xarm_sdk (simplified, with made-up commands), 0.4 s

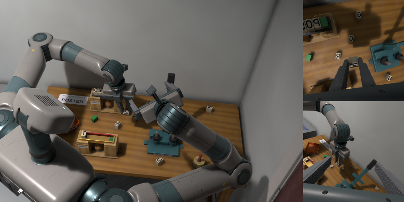R 461 -78 434, 54 67 -50, 84 -46 29, 128. L 545 98 146, 18 -11 -98, 42 -89 18, 27. Base. Camera -225 -532 1290, 57 37 -73, 59 -81 5
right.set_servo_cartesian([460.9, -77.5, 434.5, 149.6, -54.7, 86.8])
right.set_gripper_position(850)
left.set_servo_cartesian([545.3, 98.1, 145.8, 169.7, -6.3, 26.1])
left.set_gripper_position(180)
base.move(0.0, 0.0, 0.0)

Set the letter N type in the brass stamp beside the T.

right.set_servo_cartesian([460.9, -77.4, 434.7, 149.4, -54.7, 86.9])
left.set_servo_cartesian([478.4, 118.8, 163.9, 185.2, -3.3, -15.0])
left.set_gripper_position(137)
